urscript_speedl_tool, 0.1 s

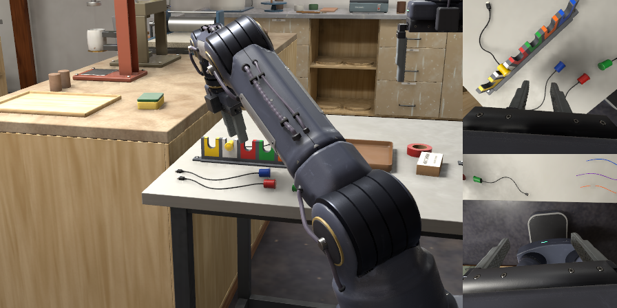R 345 191 984, 0 100 0, 99 0 -15, 110. L 8 377 1283, 24 95 19, 47 6 -88, 38. Camera 476, 0 31 95, 100 1 0

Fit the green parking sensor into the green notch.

speedl(in_tool([0.000, 0.000, 0.000, 0.00, 0.00, 0.00]), a=5) # right
rq_move(0) # right
speedl(in_tool([0.027, 0.065, 0.001, -0.28, -0.04, 0.60]), a=5) # left
rq_move(168) # left
